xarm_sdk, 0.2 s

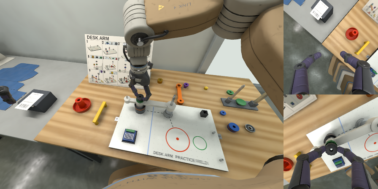R 412 -78 950, 0 -1 -100, -78 -63 1, 28, tips 0 -21 145, 0 24 146. L 360 356 1077, 28 10 -95, 35 -94 0, 52, tips 0 34 146, 0 -34 146. Base. Head -13 49. Camera 103 -16 1322, 64 -15 -75, -22 -98 0
right.set_servo_cartesian([412.1, -77.8, 950.1, 179.5, -0.4, -51.1])
right.set_gripper_position(188)
right.move_thumb(0.0, -20.6, 145.2)
right.move_index(0.0, 23.9, 146.0)
left.set_servo_cartesian([360.4, 355.5, 1077.5, 179.8, -17.4, 20.4])
left.set_gripper_position(348)
left.move_thumb(0.0, 34.5, 146.2)
left.move_index(0.0, -33.8, 146.3)
base.move(0.0, 0.0, 0.0)
head.move(-12.7, 48.7)

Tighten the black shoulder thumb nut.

right.set_servo_cartesian([409.4, -76.1, 950.9, 179.5, -0.4, -81.6])
right.set_gripper_position(90)
right.move_thumb(0.0, 6.8, 132.6)
right.move_index(0.0, -15.3, 126.9)
left.set_servo_cartesian([359.9, 355.4, 1077.5, 179.8, -17.4, 20.4])
left.set_gripper_position(351)
left.move_thumb(0.0, 35.2, 146.2)
left.move_index(0.0, -34.0, 146.3)
base.move(-0.1, 0.0, 0.0)
